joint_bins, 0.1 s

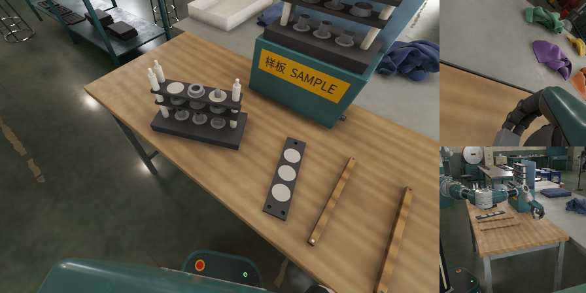R joints 87 96 -89 97 57 -68 62, 435 -602 85, -1 -1 -100, 59 -81 0, 23, tips 15 26 124, 24 63 126, 6 64 125, -10 41 57, -21 41 52. Torso joints 615. Base. Camera 121 6 504, 54 10 -83, 17 -99 0

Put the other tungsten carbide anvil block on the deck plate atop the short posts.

128 128 132 142 127 120 135 22 128 128 128 128 128 128 128 128 128 128 128 128 128 128 127 128 128 128 128
